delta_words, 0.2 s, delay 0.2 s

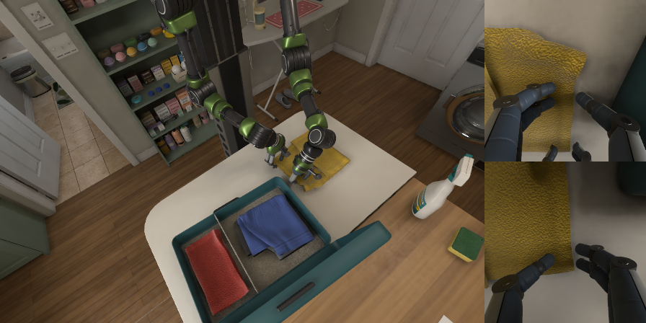R 46 868 615, 4 100 -5, -77 0 -64, 28, tips 0 -23 146, 12 22 147, -12 22 147. L 131 867 515, -4 100 6, -81 0 -58, 28, tips 0 23 145, 12 -22 147, -12 -22 146. Base. Camera 895, -11 81 58, 99 13 0

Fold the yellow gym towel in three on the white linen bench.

R down 4 tipaway 0t500500500i500500500m500500500 L down 4 tipaway 0 open 1t500500500i500499500m500500500
